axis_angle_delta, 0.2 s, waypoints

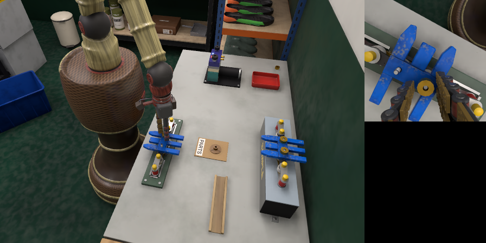R 389 -326 881, 0 0 -100, -45 90 0, 34. Base. Camera 562 -970 1623, -11 69 -72, 99 16 0

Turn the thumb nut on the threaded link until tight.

position: 0.0 0.0 0.0; rotation: 0.00 0.00 1.00 26.5
base: 0.0 0.0 0.0
